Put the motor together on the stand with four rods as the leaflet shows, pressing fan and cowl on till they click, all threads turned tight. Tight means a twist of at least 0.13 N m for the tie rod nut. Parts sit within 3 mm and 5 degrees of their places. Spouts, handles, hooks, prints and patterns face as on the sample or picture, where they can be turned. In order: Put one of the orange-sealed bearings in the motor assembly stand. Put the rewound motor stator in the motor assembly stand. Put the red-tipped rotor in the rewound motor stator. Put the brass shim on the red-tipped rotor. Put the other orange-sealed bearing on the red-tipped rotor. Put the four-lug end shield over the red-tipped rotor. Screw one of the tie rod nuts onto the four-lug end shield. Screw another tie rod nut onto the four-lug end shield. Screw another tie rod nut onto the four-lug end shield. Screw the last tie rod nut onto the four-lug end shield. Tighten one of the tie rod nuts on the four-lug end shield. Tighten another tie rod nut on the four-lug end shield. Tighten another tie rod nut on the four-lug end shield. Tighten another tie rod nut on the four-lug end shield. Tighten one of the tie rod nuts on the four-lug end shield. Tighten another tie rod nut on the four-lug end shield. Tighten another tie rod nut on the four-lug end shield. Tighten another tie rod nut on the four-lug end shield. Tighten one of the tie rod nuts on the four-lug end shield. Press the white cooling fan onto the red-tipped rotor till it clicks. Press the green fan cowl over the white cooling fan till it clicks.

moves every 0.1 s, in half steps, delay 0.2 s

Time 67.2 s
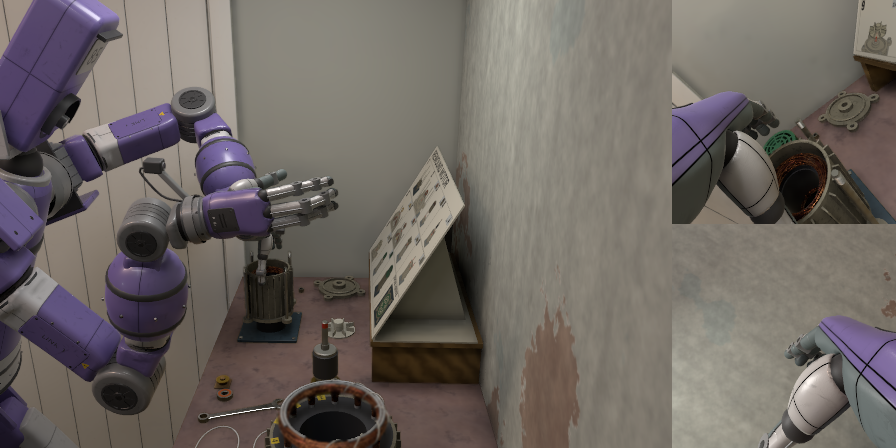C522 R485572464579482559559490420096t515488623i521606624m504606625r487607622e414655472 L460651578506598520485521403096t515521618i521385619m504385621r488385617e420574600

L500464500e490480501
L500488500
L500496500
hold
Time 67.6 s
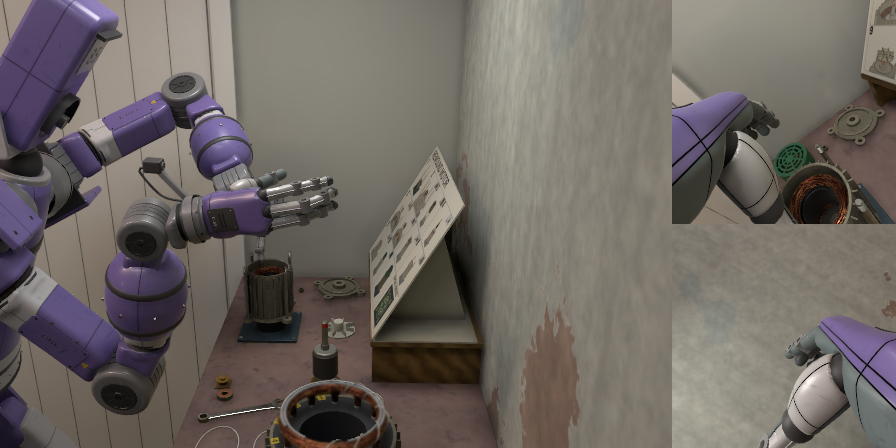C522 R485572464579483559559490420096t515488623i521606624m504606625r487607622e414655472 L460640578505598520485520403096t515521618i521386619m504385621r488385617e417567601

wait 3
L501500501
hold
L501502501
hold
hold
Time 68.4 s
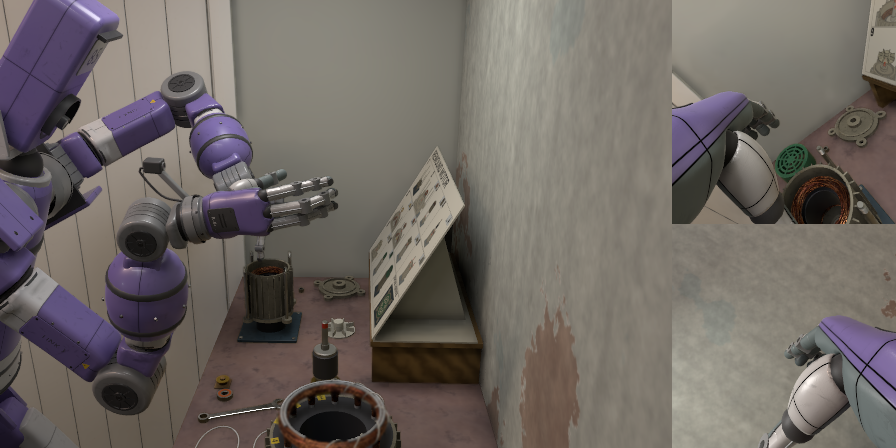C522 R485572464579483559559490420096t515488623i521606624m504606625r487607622e415655472 L460639579505598520485521403096t515521618i521386619m504385621r488385617e417567601

hold
Lm500501500
Lt500498502i498503502m500516502r500509503
Lt500495503i496506503m500551489r500535501
Lt500492505i495508504m502563468r501565479
Li496506503m503549455r502562456
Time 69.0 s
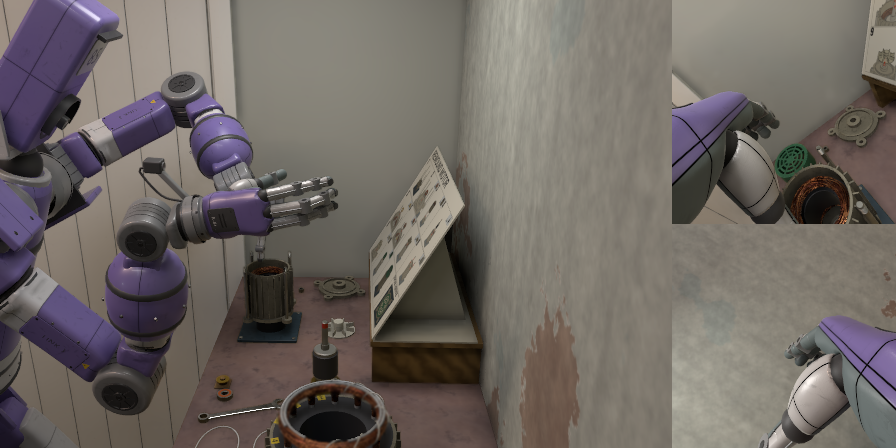C522 R485572464579483559559490420096t515488623i521606624m504606625r487607622e415655472 L460639579505598520485521403096t515520619i520387620m504396622r488391618e417567601

Lm502521470r502536455
Lm501505487
Lm500501493r501502491
Lr501500494
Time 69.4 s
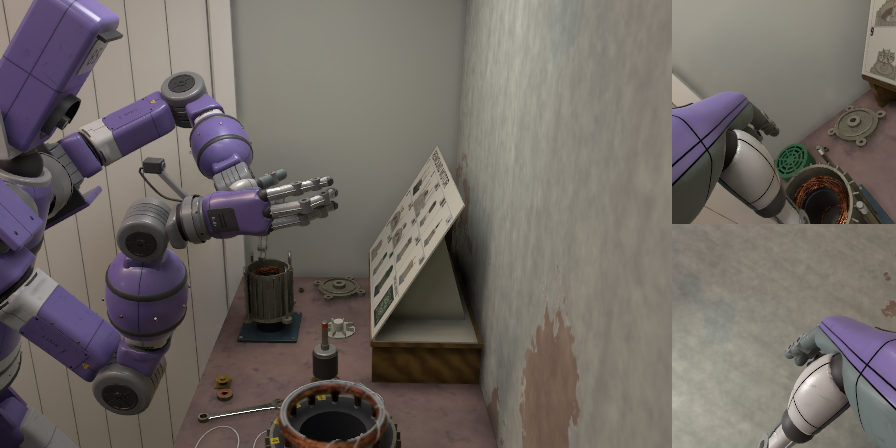C522 R485572464579482559559490420096t515488623i521606624m504606625r487607622e415655472 L460639579505598520485521403072t515512623i515394623m506456580r489460575e417567601

L503500492499502499500t500490502i500505502r500500495
L509500478497506500500t500485502i500511502
L514502465496510498500t500485499i500511502
L517502457494512497500t500489495i500511498
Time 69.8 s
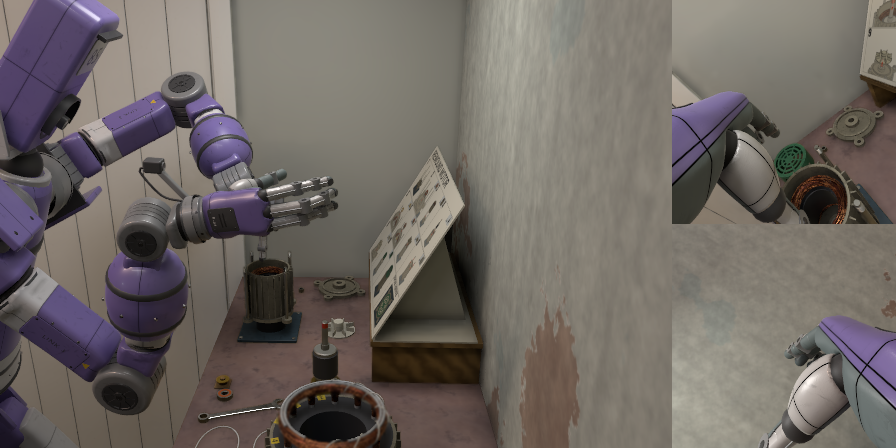C522 R485572464579483559559490420096t515488623i521606624m504606625r487607622e415655472 L461639577506598519484520403065t515507624i515397625m506456574r490460567e417567601

L523504443493516496500t500491489i500510492
L530504424490522493500t501490484i500510487e521498458
L535504409489526491500t501491487i501511485
L537504402489526491500t501488492i501511489
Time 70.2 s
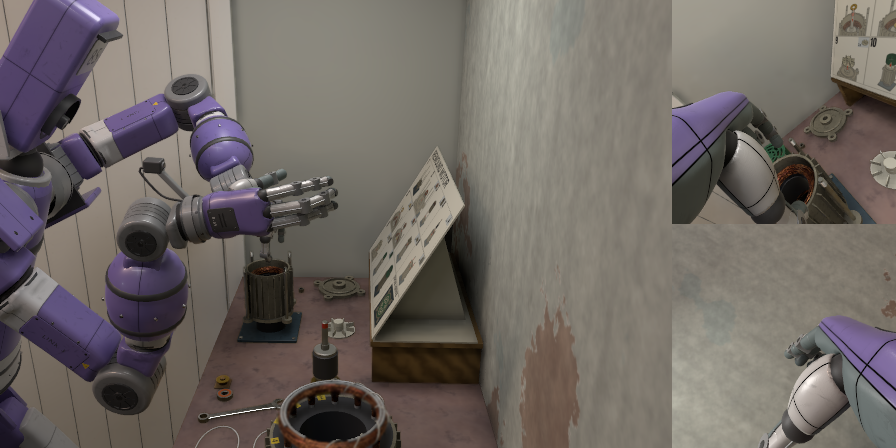C522 R485572464579483559559490419096t515488623i521606624m504606625r487607622e415655472 L465640566510598514474516405040t515490617i515414621m506456574r490460566e420568596

L538508401489528491500t501489497i501511495
L539506402489528488500t500495499i501509499e520508451
L536504405490528487500t500499500i501505500e518508447
L535504406492528488500i501504500e517512448
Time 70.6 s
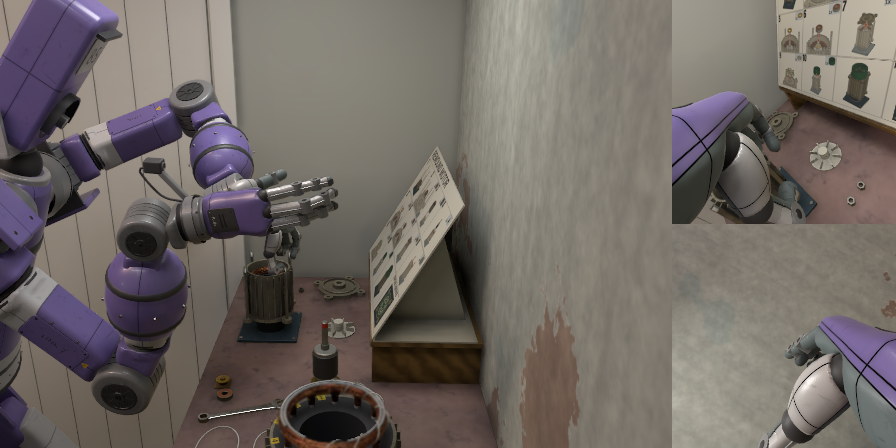C522 R485572464579483559558490419096t515488623i521606624m504606625r487607622e414655472 L474641545518598504456511411019t517477606i517428608m506456574r490460566e425569585

L532504417493524490500i500502500e512510458
L527506433493518490500t501497500e512518466
L521500450495514491500t501498500e510522482
L515504461496512493500t500497499i500504499m500500499r500499499e509528486
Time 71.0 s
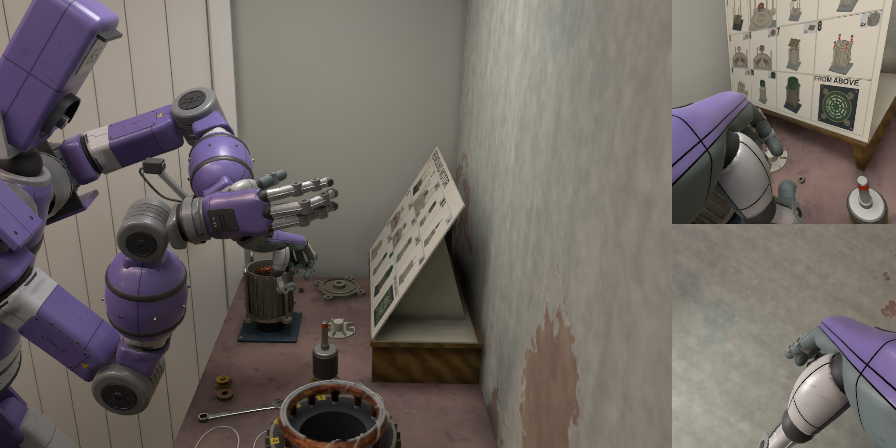C522 R485572464579482559558490419096t515488623i521606624m504606625r487607622e414655472 L481642526526596495442511420017t517477607i517433608m506456574r490460566e429571574

L512500475497508494500t500499500i500501500m500500501
Lt500498499i501503499m500501500
L500500497t500499500i500499500m500500501
Li500499500r500500501
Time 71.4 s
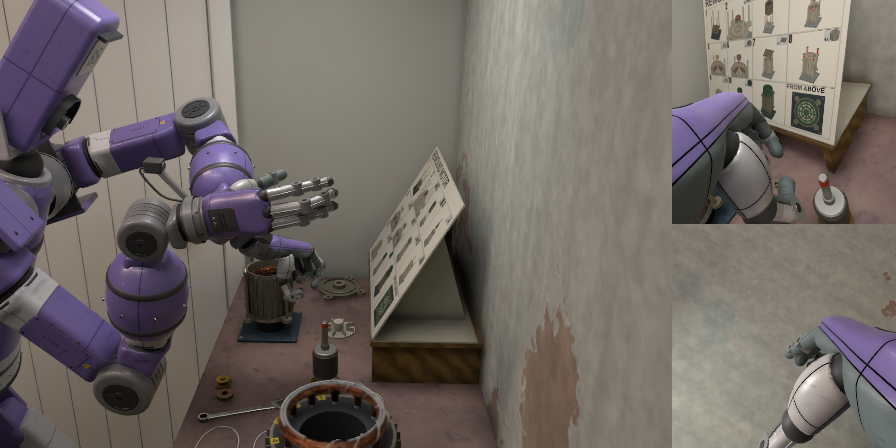C522 R485572464579483559559490419096t515488623i521606624m504606625r487607622e415655472 L484642518529595490436512424013t517474606i517435608m506456574r490459566e431575570

hold
L503504500501500504500
L509510497504500507500
L519520493509500516500
L531534487515498527500
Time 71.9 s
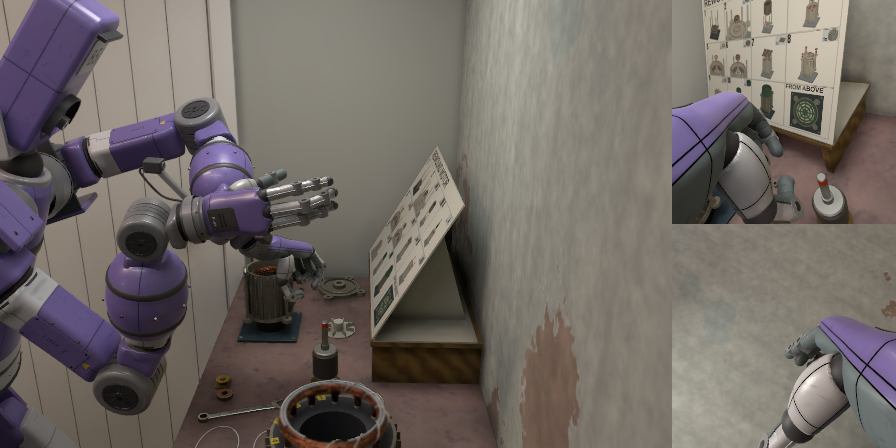C522 R485572464579482559559490420096t515488623i521606624m504606625r487607622e415655472 L484643518528595491436511424013t517473606i518434608m506456574r490459566e431576570

L534544484518498530500
L530548485515500524500e509556442
L520546492509500516500e507562463
L507542499504500507500e505552485
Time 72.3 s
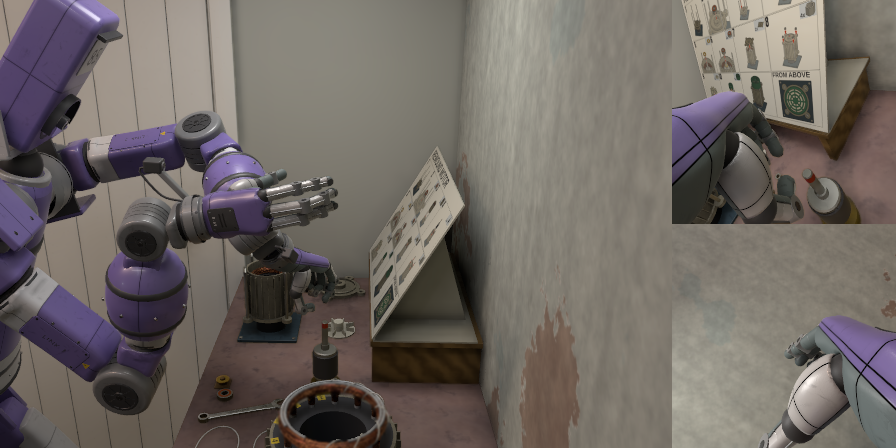C522 R485572464579483559558490419096t515488623i521606624m504606625r487607622e415655472 L489650516512599500435508424013t517473606i518434608m506456574r490459566e433582560

L501536501e503540497
L500528500e501530504
L500518500e501520501
L500508500
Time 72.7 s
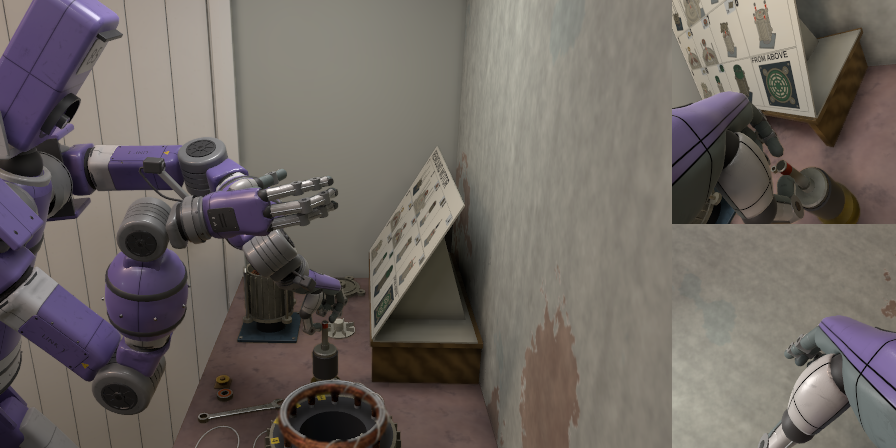C522 R485572464579482559559490419096t515488623i521606624m504606625r487607622e414655472 L492659515503600505435506425013t517473606i518434608m506456574r490459566e433593555

hold
hold
hold
Lt500495500i500505500
